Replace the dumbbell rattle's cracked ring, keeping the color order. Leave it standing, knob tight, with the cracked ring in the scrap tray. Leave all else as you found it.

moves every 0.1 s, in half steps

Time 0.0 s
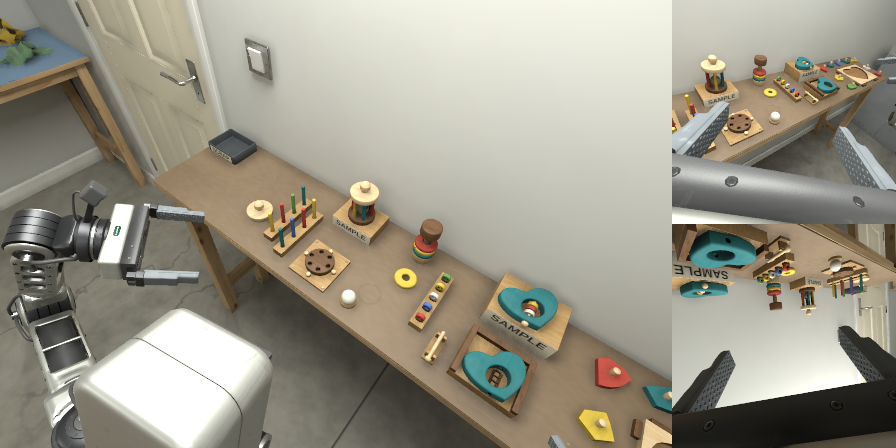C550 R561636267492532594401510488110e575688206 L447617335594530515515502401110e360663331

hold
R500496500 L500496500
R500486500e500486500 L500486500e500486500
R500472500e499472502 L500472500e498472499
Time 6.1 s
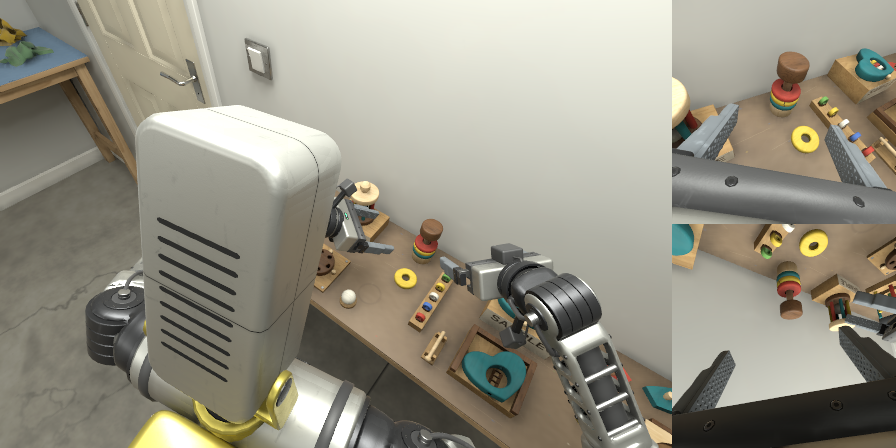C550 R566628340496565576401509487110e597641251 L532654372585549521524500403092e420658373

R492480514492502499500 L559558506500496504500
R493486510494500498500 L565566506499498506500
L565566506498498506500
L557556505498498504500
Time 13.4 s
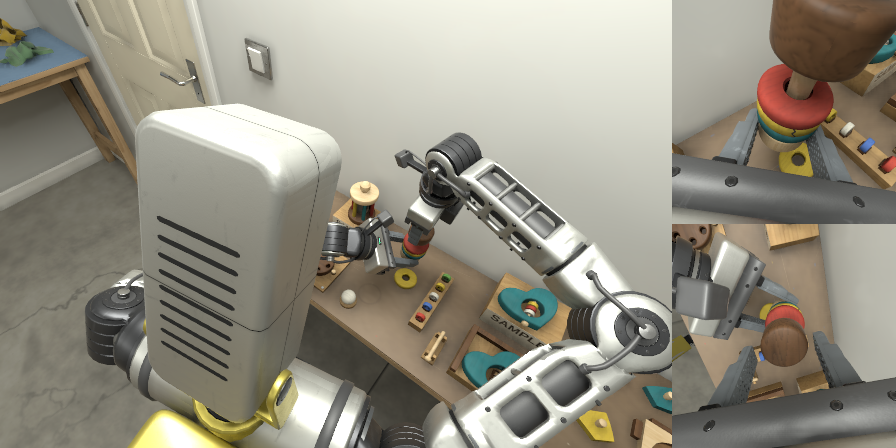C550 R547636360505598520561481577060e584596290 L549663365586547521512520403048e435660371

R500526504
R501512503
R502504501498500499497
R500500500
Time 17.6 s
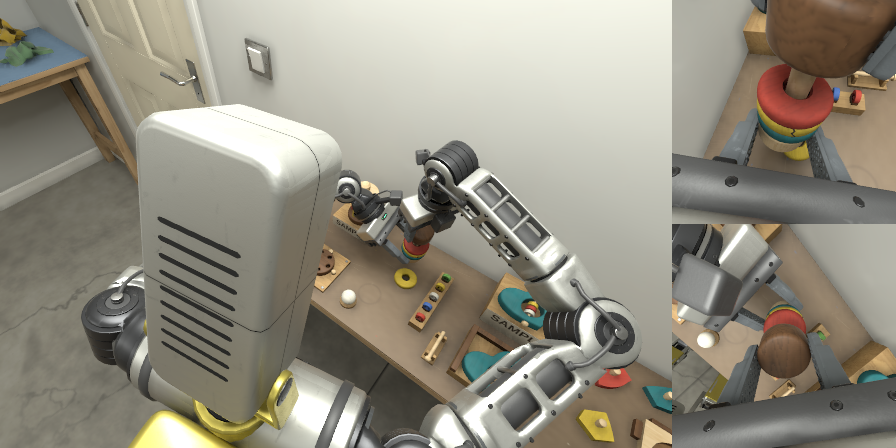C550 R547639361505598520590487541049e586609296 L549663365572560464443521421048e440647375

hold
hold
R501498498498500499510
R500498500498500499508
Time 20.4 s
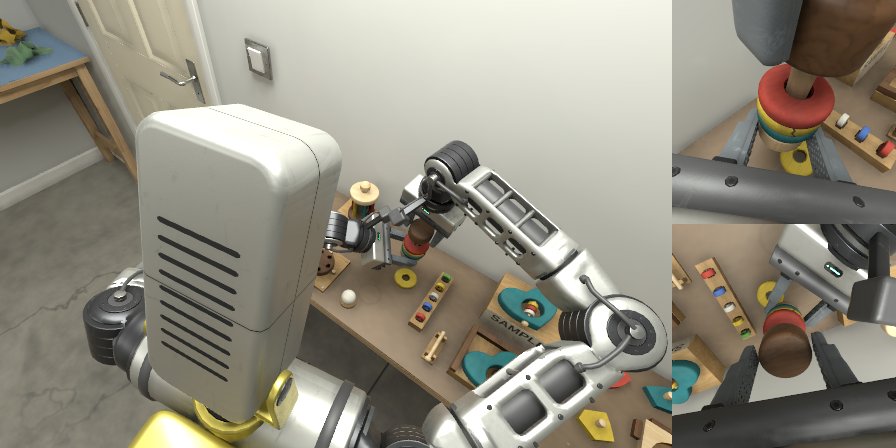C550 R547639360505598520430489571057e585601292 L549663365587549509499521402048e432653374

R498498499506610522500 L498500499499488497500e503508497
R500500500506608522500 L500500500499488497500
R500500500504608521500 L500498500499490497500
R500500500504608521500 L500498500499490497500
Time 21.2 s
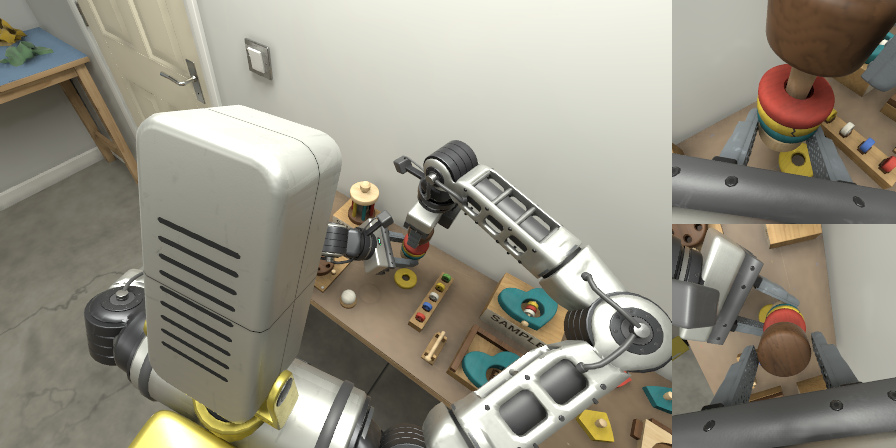C550 R547639360505598520561481577057e585598291 L549663365586547521513520403048e434657372

R500500500500500500474
hold
hold
hold
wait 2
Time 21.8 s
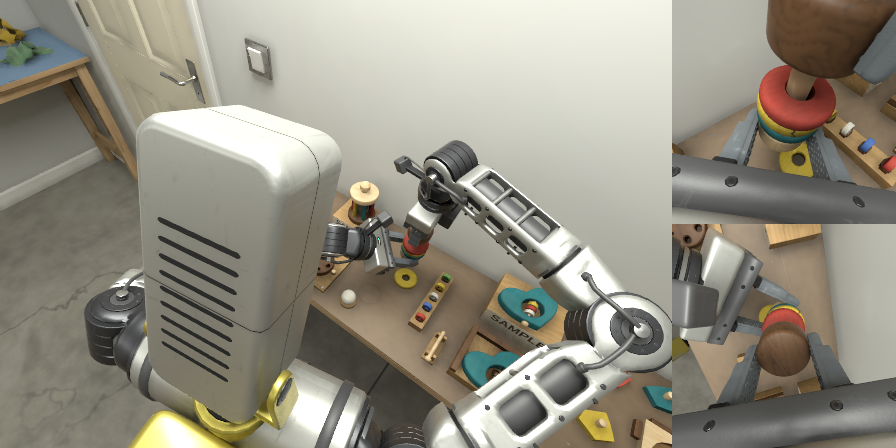C550 R547639361505598520562481577048e585598291 L549663366586547521513520403048e434657372

R500498500499492497500
R500498500498454490500 L500498500500504500500
R500500500496414483500e502502501 L500500500501506503500
R500500500496396479500 L500500500501508503500
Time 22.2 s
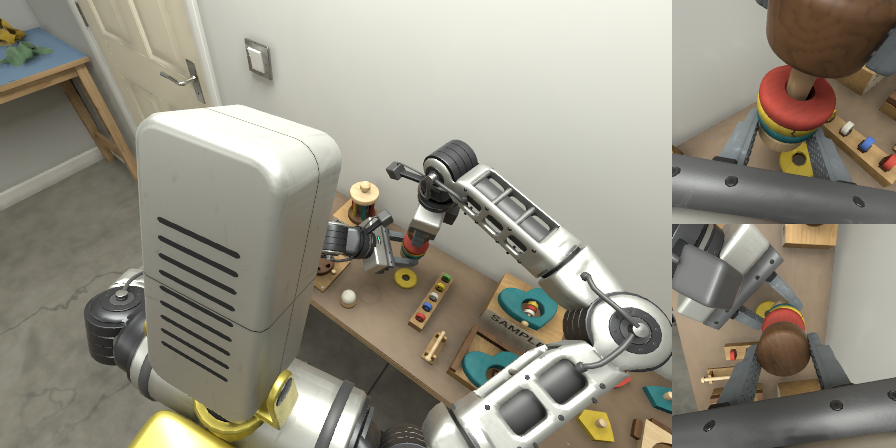C550 R547639361505598520541480589048e585598291 L549663366586547519511520403048e434656373

R499500497494392478500 L501500498499510502500
R498500499494392478500 L500500500499512502500
R500500500493392480500 L499500502500512504500
R498500499493392480500 L500500500500512504500
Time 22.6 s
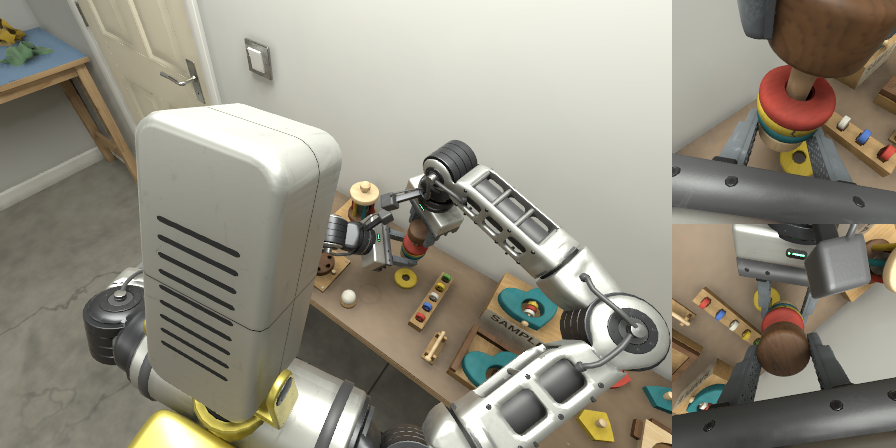C550 R547639361506598520461483591048e585600292 L549663365587548513503521402048e432653374

R499500497494392478500 L500500500501514503500
R499500497494390478500e499502502 L500500500499516502500
R501500498492392477500 L499500502498516504500
R501500498493392480500 L499500502500514504500
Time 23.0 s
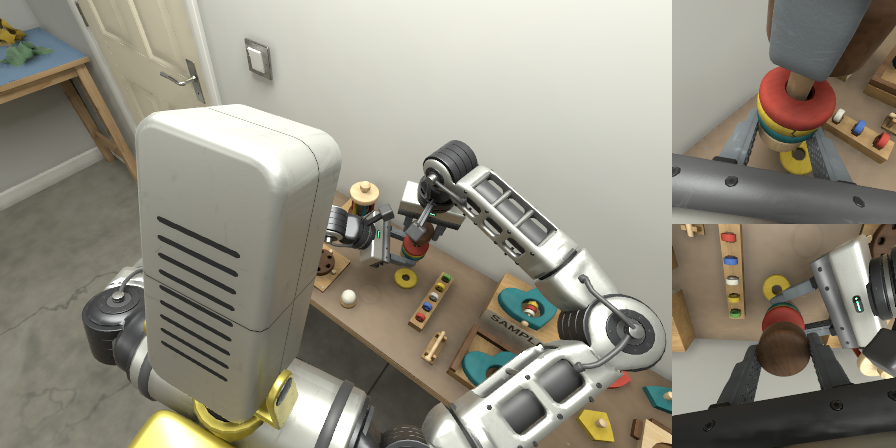C550 R547638361506598520403501523048e585602293 L549663365586551502489521403048e431649376

R501500498493392480500 L499500502500514504500
R501500498492392477500 L499500502498516504500
R500500500492392477500 L499500502499518502500
R501500498494392478500 L499500502501516503500e500482504
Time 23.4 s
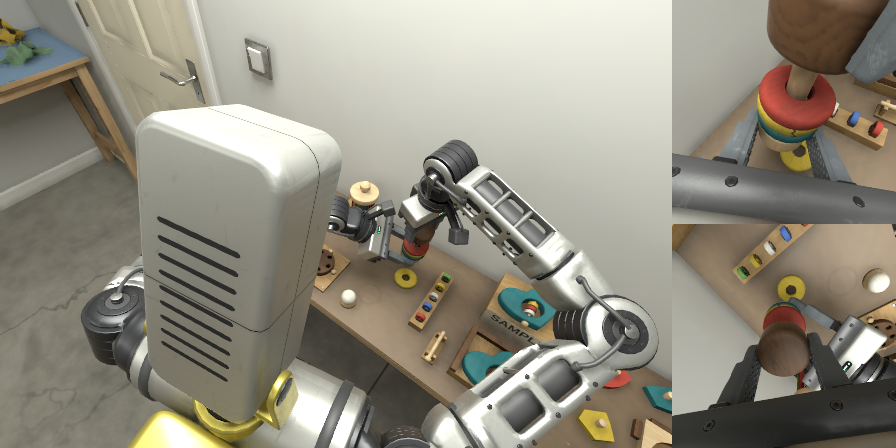C550 R547638361505598520418516445048e586604294 L549663365585553491477521405048e431646377

R501498498494392478500 L499500502500516504500
R501498498494392478500 L499500502500516504500
R500500500492392477500e499502502 L497502501500516504500
R501500498492392477500 L498502499501516503500
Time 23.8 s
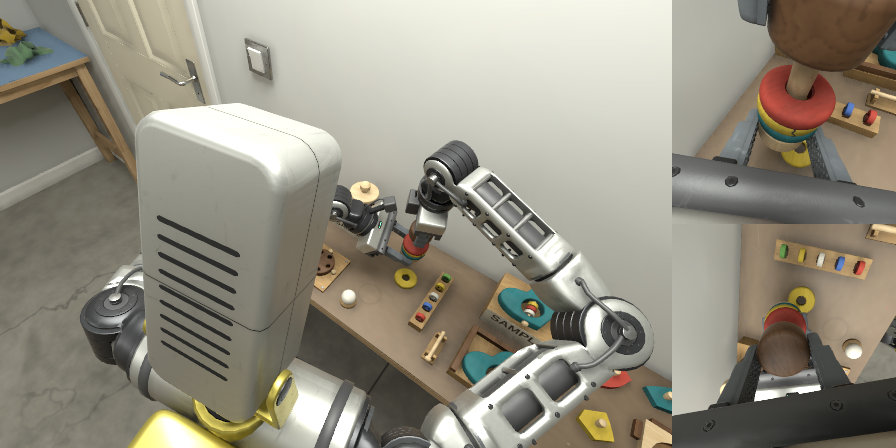C550 R547639361505598521487521403048e586606294 L548663365581555481465521409048e433644377

R501498498492392477500 L500500500503516503500
R501498498492392477500 L500500500503516503500
R501498498491392476500 L500500500504516502500
R501500498491392476500 L499502502504514502500
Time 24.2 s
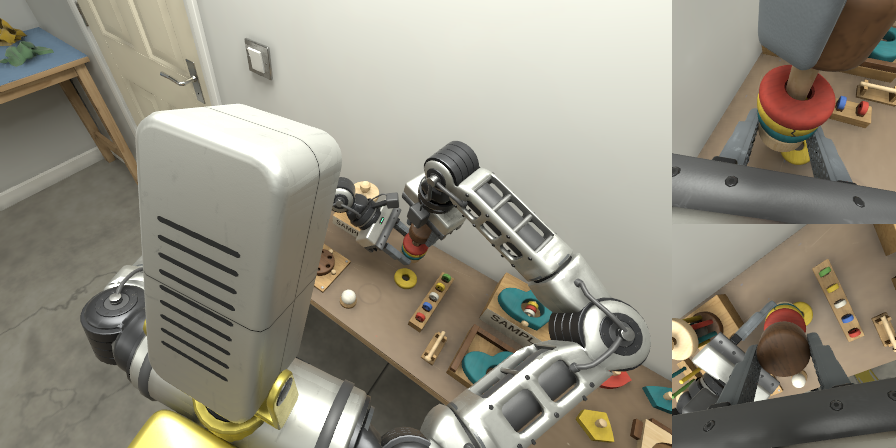C550 R547638360505598522556515418048e586607295 L549663365578557473455520413048e435644376

R501500498491392476500e496496505 L497502501504512502500
R501500498492392477500 L498500499503510503500
R503498499493392475500 L498498499503510503500
R502498501493392475500 L500500500502510501500
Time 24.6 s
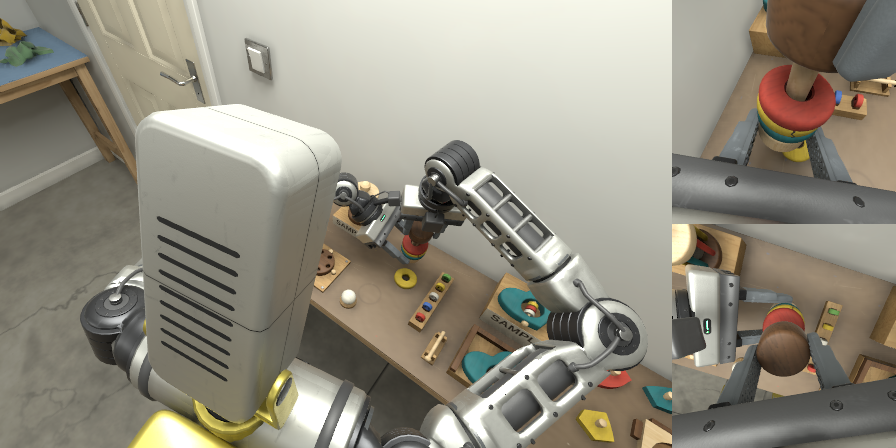C550 R547638360504598521600496496048e586608295 L548663365574558466446520418048e438644376

R502498501494400478500 L500500500502508501500
R500498500497438486500 L498500499
R500498500498478495500 L498500499502502501500
hold
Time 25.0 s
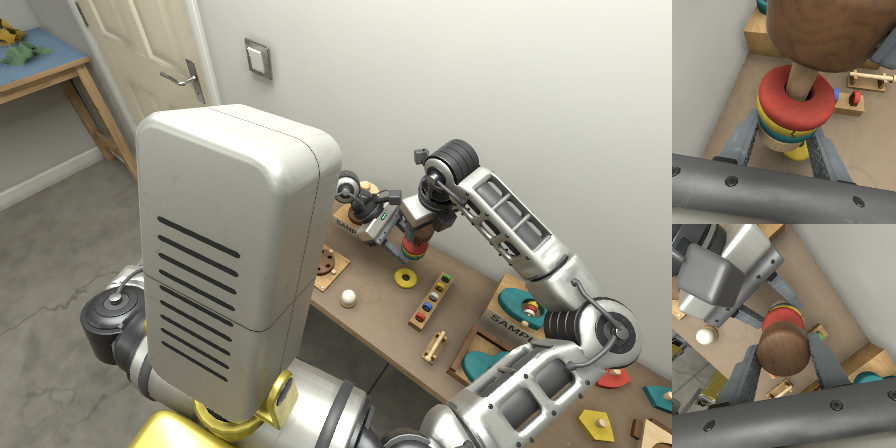C550 R547638360505598520590487542048e586609296 L548663365572559463443520420048e439644376

hold
R501500498501500498510
R501500498501500498508
R500500500
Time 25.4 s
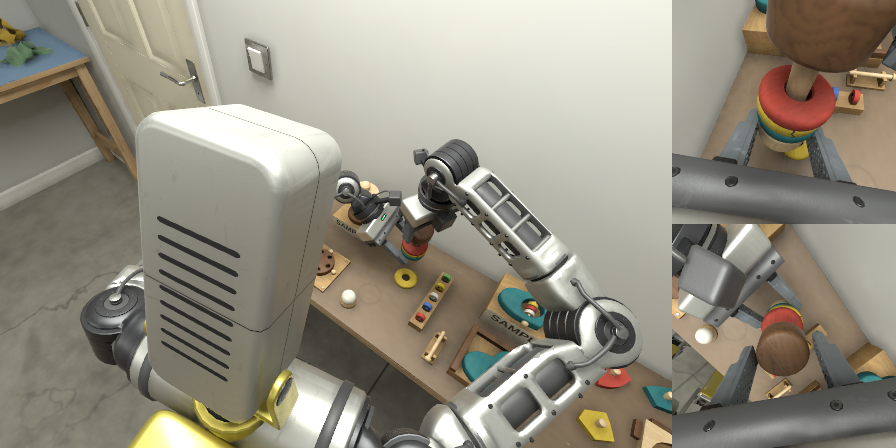C550 R547638360505598520590486542057e586609296 L548663365572559463443520421048e439644376

hold
R500500500499508502500
R500500500502546510500 L500498500500496500500
R500500500506586518500 L500498500499492497500
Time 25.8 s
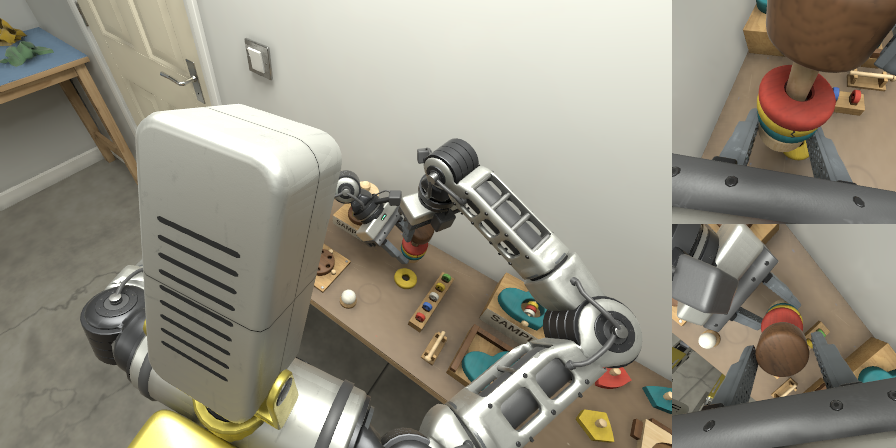C550 R547638360505598520592488536056e586609296 L548663365572559464443520420048e438644376

R500500500505604519500e500490496 L500498500499492497500
R500500500504608521500 L500500500499490497500
R498498499506608522500 L500500500499488497500
R500500500506608522500 L500500500499488497500
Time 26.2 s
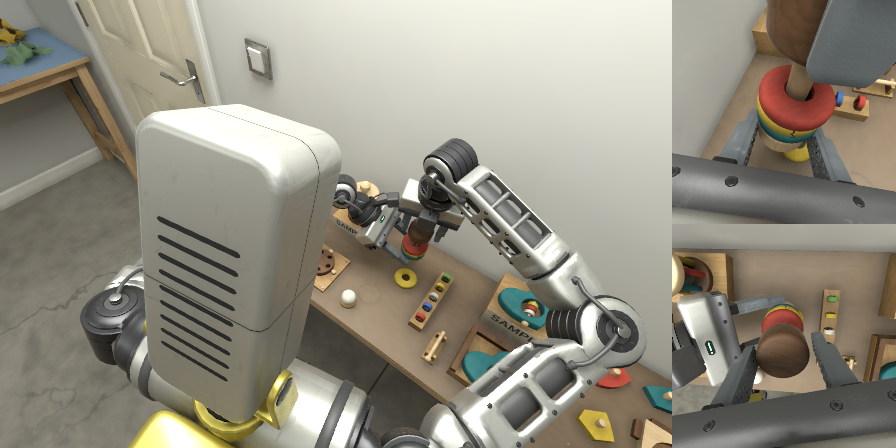C550 R547638360506598520587505451056e586607295 L548663365576558470451521416048e436644376

R500500500506608522500 L500500500499488497500
R500500500506608522500e501490494 L500500500499486497500
R500500500506608522500 L500498500499486497500
R500500500506608522500 L499498502499484497500
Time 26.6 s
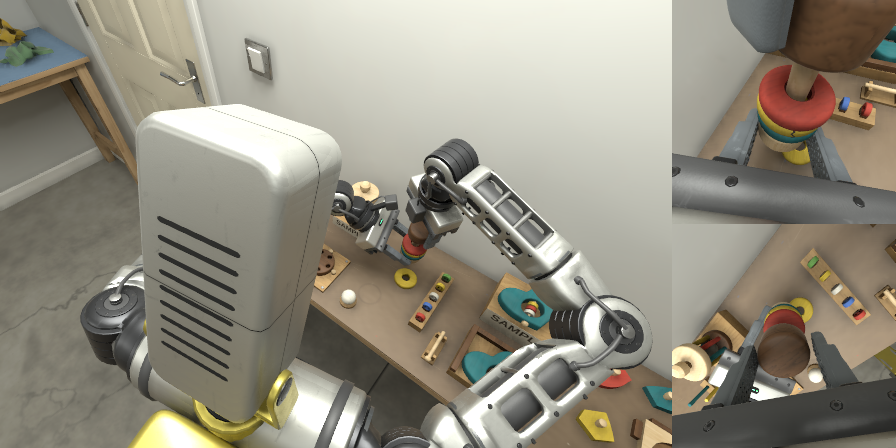C550 R547638360505598520533517407056e586606294 L548663365579556476459521411048e434644377

R500500500506608522500 L499500502500484496500e488492503
R498498499506608522500 L500498500500484496500
R498500499506608522500 L500498500499484497500
R500500500504608521500 L500498500500484496500
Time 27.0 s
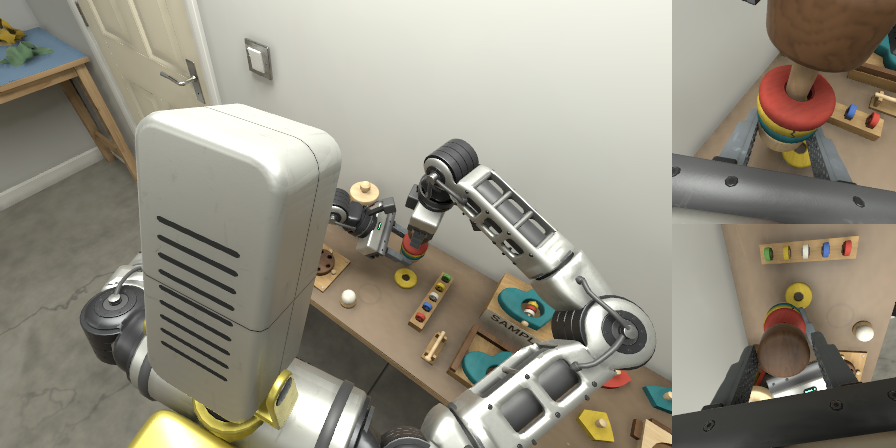C550 R547638360505598520444519420056e586605294 L548663365583554487472521407048e431643377

R500500500504608521500e498488495 L500500500500482496500
R500500500506608522500 L500500500497482497500e496502500
R500500500506608522500 L500498500497484497500
R500500500506608522500 L500498500500484496500
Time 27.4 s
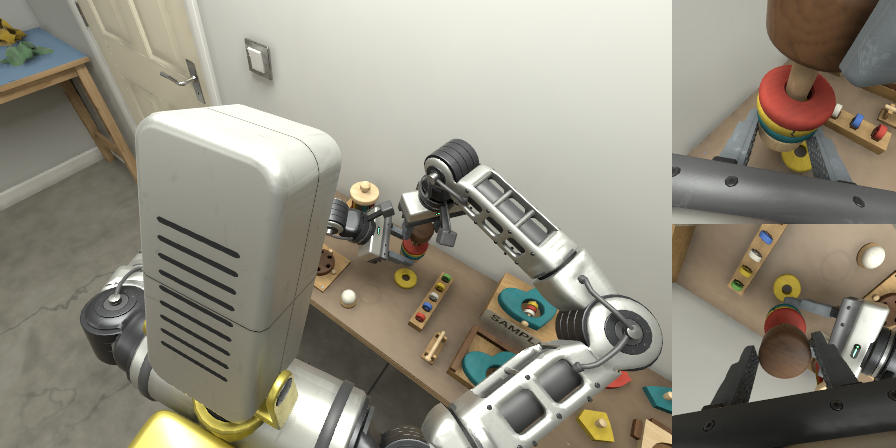C550 R547638360505598520401508488056e586602293 L548663365586552498485521403048e431644377

R500500500506608522500 L500500500500484496500
R500500500504608521500 L500498500499484497500
R500500500504608521500 L500498500499484497500
R500500500504608521500e498486495 L500500500499486497500
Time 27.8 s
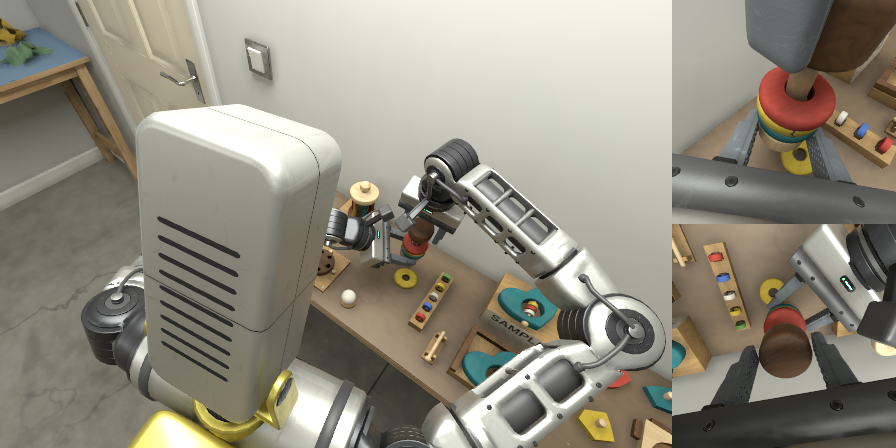C550 R547638360505598520423491563056e585601293 L548663365586550508497521402048e431648376

R500500500506608522500 L500500500500488496500
R500498500506608522500 L500498500500488496500
R500500500504608521500 L500500500499488497500
R500500500504608521500 L500500500499490497500
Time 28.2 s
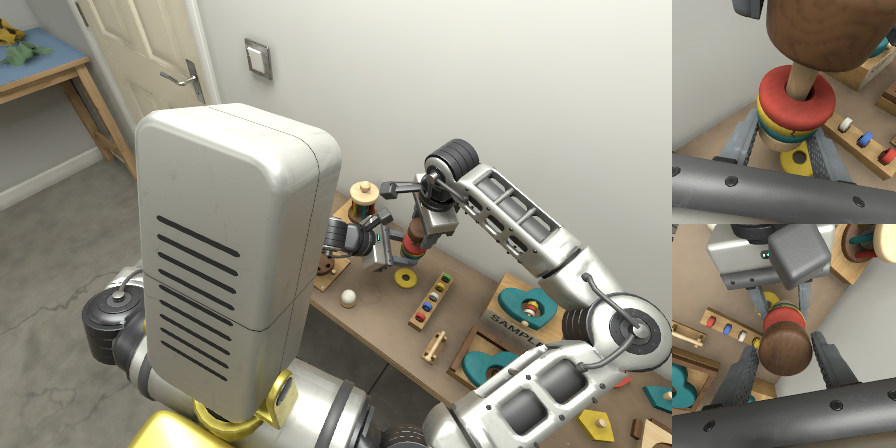C550 R547638360505598520496481598056e585599292 L548663366586548516507520402048e432651375

R498500499506608522500 L500500500499490497500
R498500499505602519500 L500498500501492498500e504502500
R500500500503564512500e495488496
L499498502500498500500
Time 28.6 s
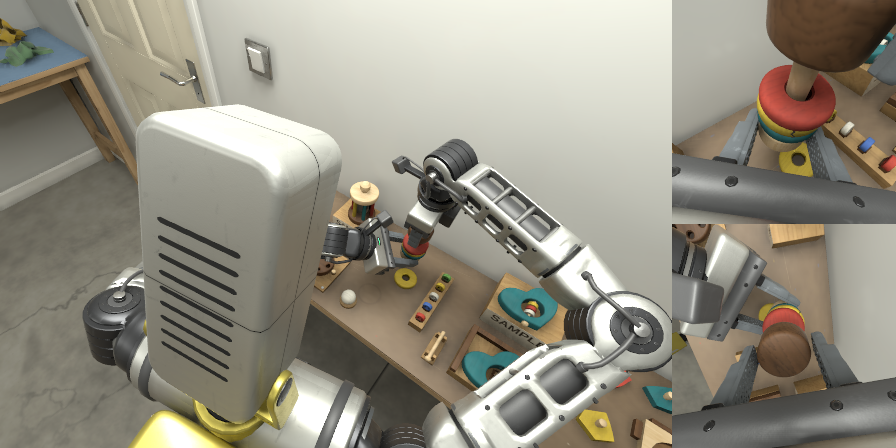C550 R547638360505598520560481577056e584597291 L549663366586547520512520403048e433652374

hold
R501500498500500500474 L500500500
R500500500
hold
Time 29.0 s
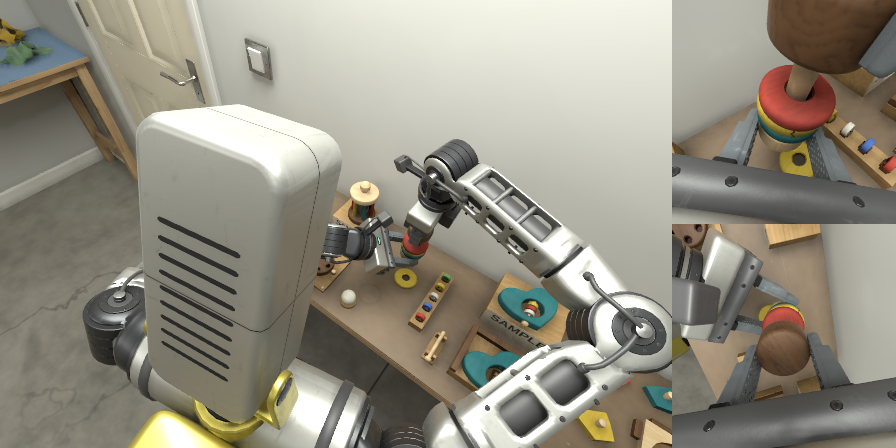C550 R547638360505598520562481576048e584596290 L548663366586547521513520403048e434652374

hold
R500500500498492499500
R500500500498454490500 L498500499500504500500
R500498500496414483500 L500500500502508501500
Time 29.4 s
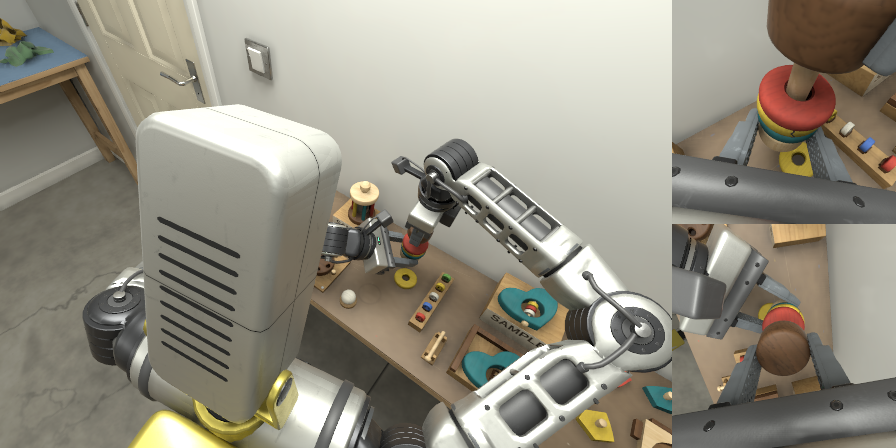C550 R547638360505598520549480585048e584597291 L548663366586547520512520403048e433652375

R500498500495396481500 L500498500501510503500
R500498500494392478500 L501500498501510503500
R498500499494392478500 L500500500501510503500
R499500497494392478500e501504503 L500500500501512503500
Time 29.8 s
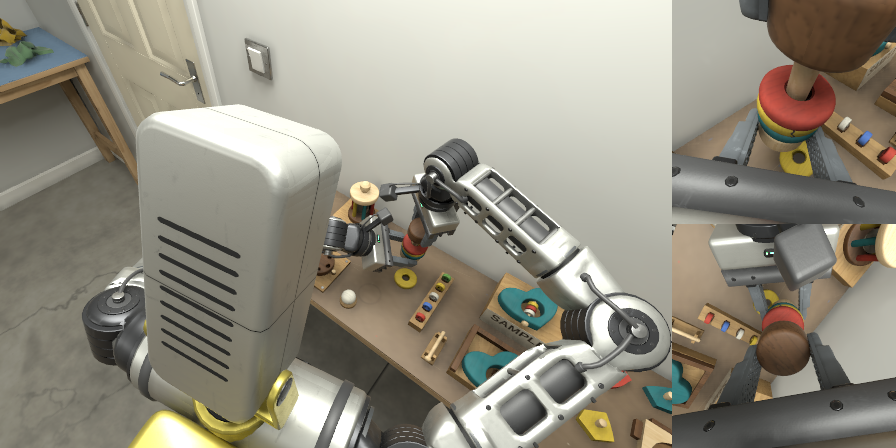C550 R547638361506598520481481596048e585600292 L548663365587548515505521402048e432649376

R499500497493392480500 L500500500501514503500
R499500497493392480500 L500500500501514503500
R500500500492392477500 L499502502500514504500
R501498498492390477500 L499500502498514504500
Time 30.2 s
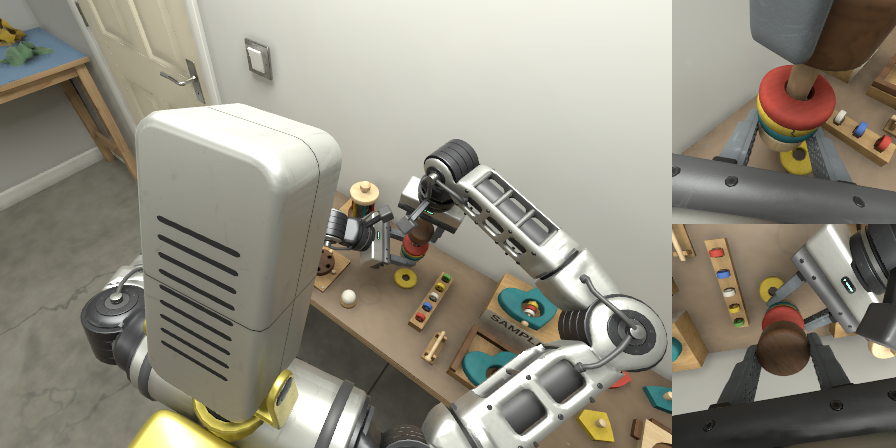C550 R547638361505598521410496543048e585601293 L548663365586550505493522403048e431645377

R501498498492392477500 L499500502500516504500
R501498498494392478500e499502502 L499500502500516504500
R501500498492392477500 L499502502500516504500
R501498498492392477500 L499502502501516503500
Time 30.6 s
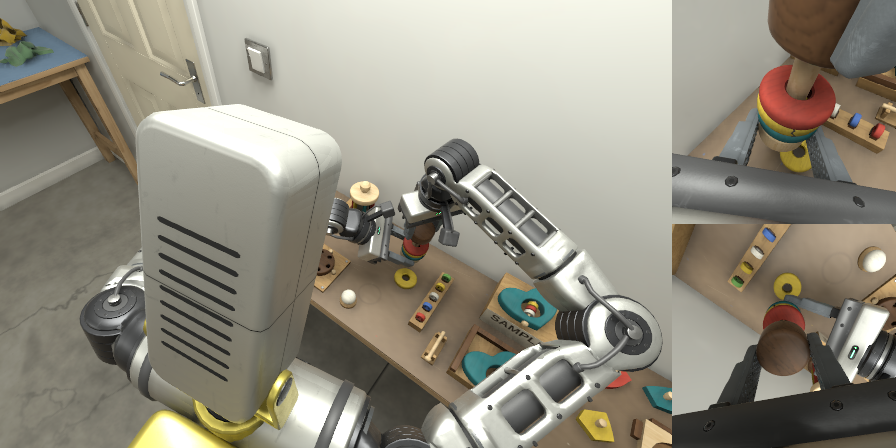C550 R547638360505598521408512463048e586603293 L549663365585552494480522404048e431642378

R501498498492392477500 L498502504501516503500
R501498498494392478500 L497502501500516504500e506484502
R501498498494392478500 L499502502500516504500
R501498498492392477500 L500502500502518505500
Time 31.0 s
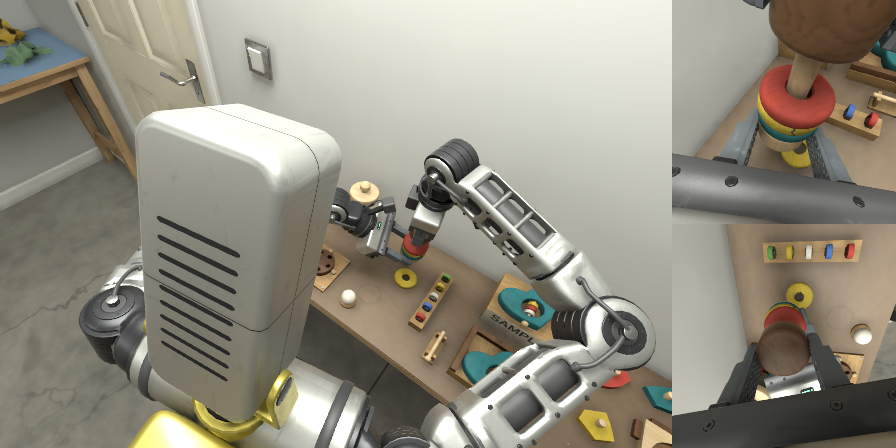C550 R547638360505598521466521408048e586605294 L548663365582554484468521408048e431639378

R501498498492392477500e498502504 L500502500503516503500
R501496498492392477500 L498500499503516503500
R501496498492392477500 L498502499503516503500
R501498498492392477500 L500502500506514502500
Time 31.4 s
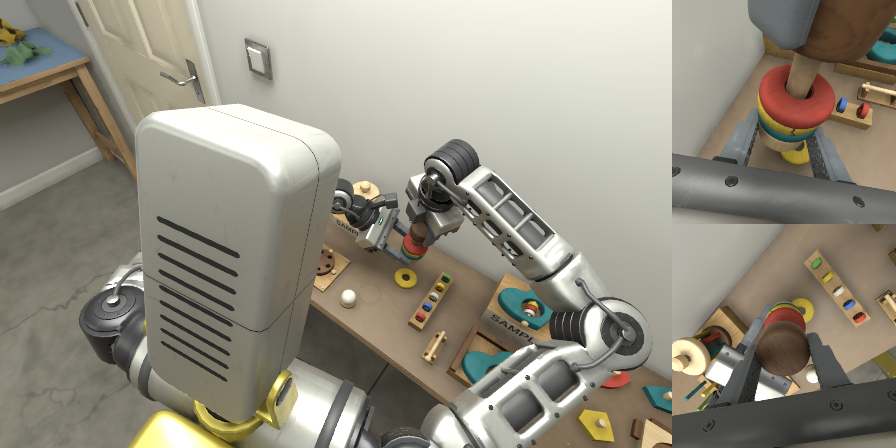C550 R546637360505598521538518409048e586607294 L548663365579556475458520412048e434640378

R501498498491392476500 L499502502506514502500
R501498498491392476500e496498505 L498502499504514502500
R502498501492392477500 L498502499504512502500
R502496501493392475500 L500500500504510502500
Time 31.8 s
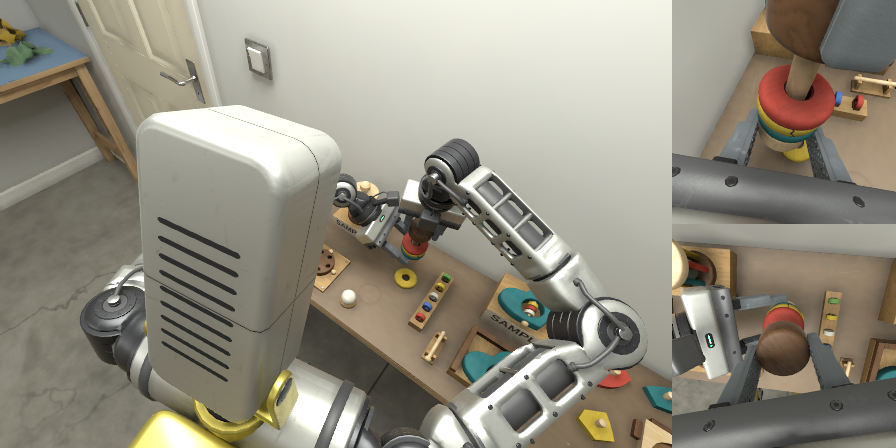C550 R547637360504598520597501475048e586608295 L548663365575558467448520417048e436641377

R500496500495392476500 L501500498504510502500
R500500500495400481500 L500498500502508501500
R501498498497438488500
R501494498498478495500
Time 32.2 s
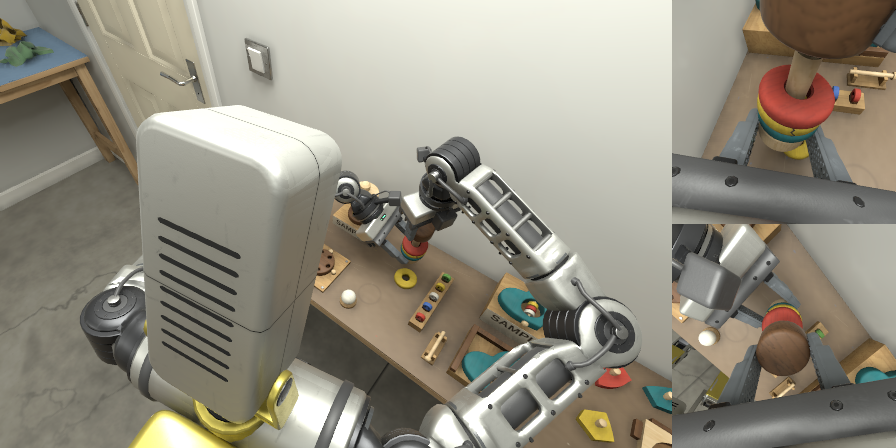C550 R547637360505598520590487541048e586609296 L548663365572559464443521421048e438641377

R498490499
R496488498
R499492497
hold
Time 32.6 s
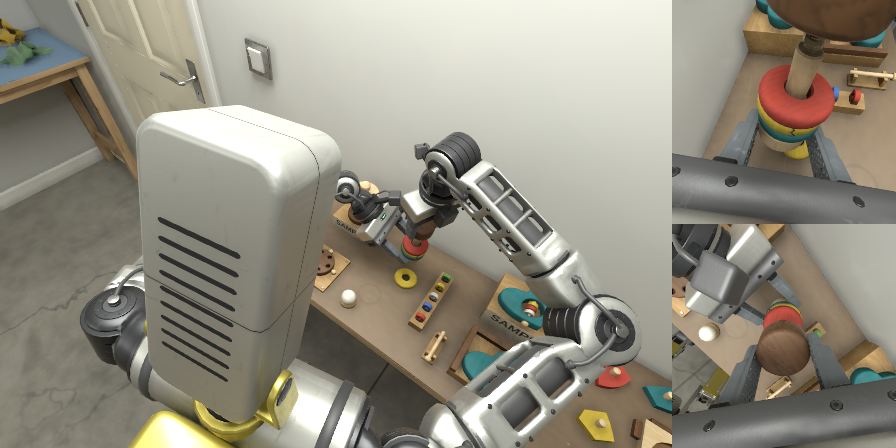C550 R546635360505598520590487542048e585608296 L548663365572559464443521421048e438641377

hold
hold
R499488497
R498474495
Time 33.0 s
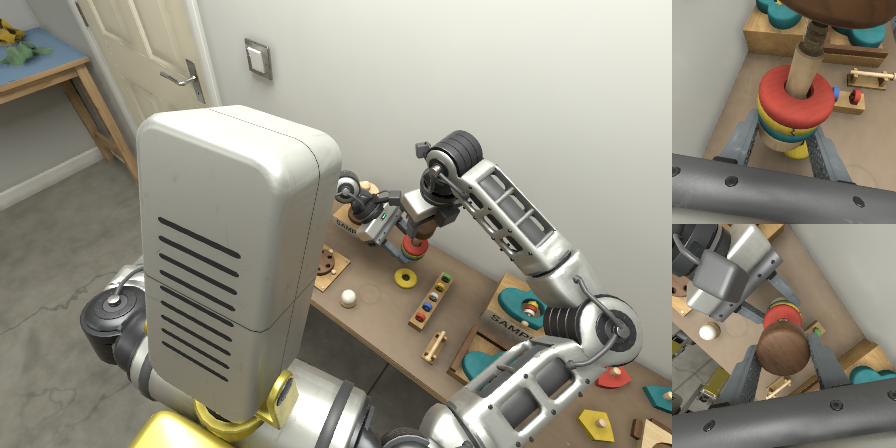C550 R547633359505598519590487542048e585607296 L548663365572559464443521420048e438641377

R497452492e492464492 L502500501498496499500
R497436488502500501500e489446485 L507500505497492501500
R506432487507506505500e498458475 L511502509496484500500
R516440487513514510500 L516504513494478498500
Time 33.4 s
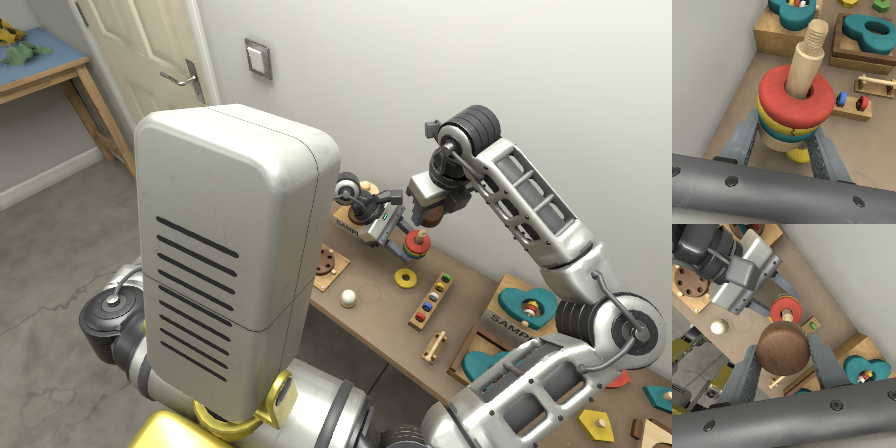C550 R547622357504598522591487540048e584599293 L550663366574559467448519416048e438640377

R523458492518520514500 L519506517494472498500
R526478496519522517500 L521508518494468499500
R528488497519524517500 L519510517494468499500
R529492499519524517500 L519512517493468497500
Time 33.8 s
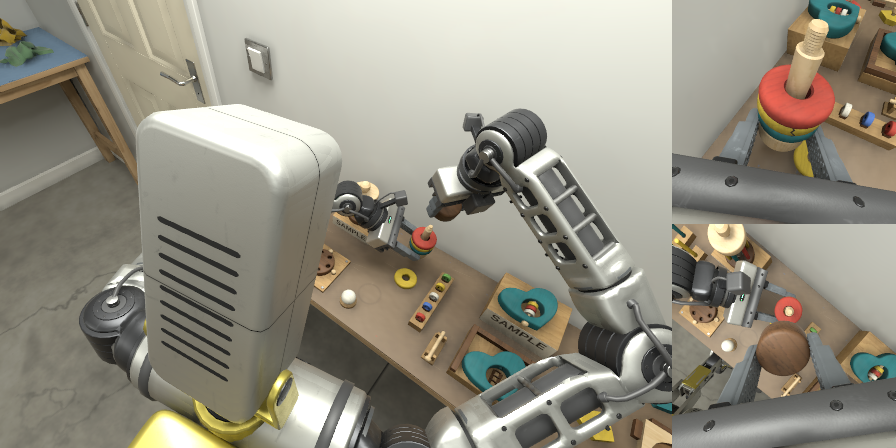C550 R553615356497593537598495521048e589600285 L554666371581557484472515405048e438639377

R529492499520522515500 L517512516493468497500e504484502
R529494499520522515500 L515516515492466499500e506486501
R529494499520524515500 L513516514492466499500
R529494499519524517500 L512520514492468499500
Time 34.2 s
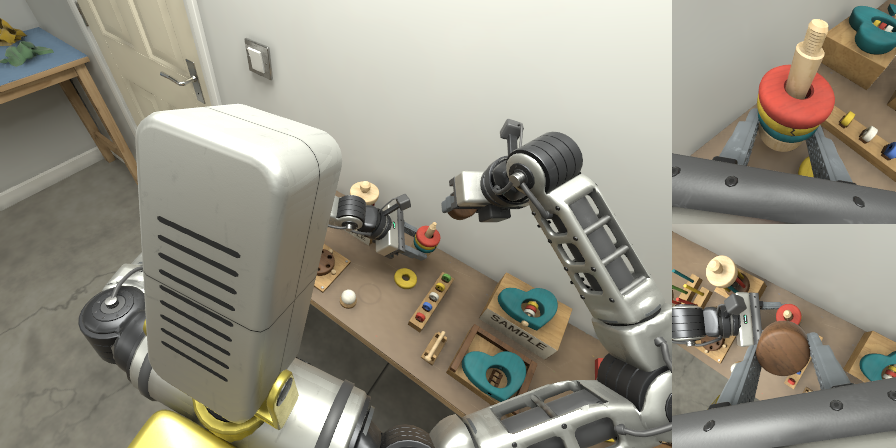C550 R559614356494586551600505503048e593605276 L558669374583555502496509401048e439637377

R529494499521522518500 L511522515492468499500
R529494499522522516500 L511520515492466499500
R529492497520524515500 L512522514492468499500
R529492497518522514500 L510526513494470498500
